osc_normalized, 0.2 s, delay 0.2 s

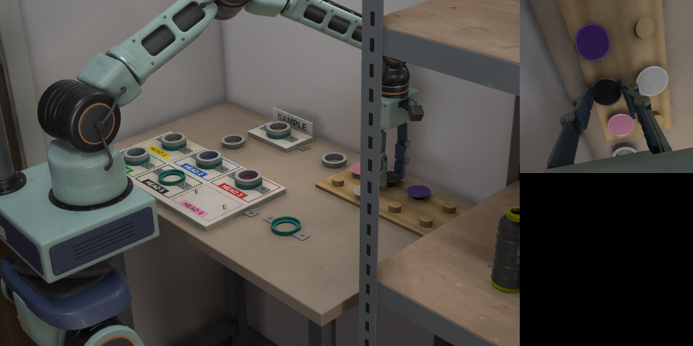R 639 -159 41, 0 0 -100, -100 -4 0, 48. Base. Camera -537 -1224 876, 54 70 -47, 77 -63 -5

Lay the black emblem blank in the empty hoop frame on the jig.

[-0.010, 0.012, 0.036, 0.000, 0.000, 0.000, 0.30, 0.000, 0.000, 0.000]
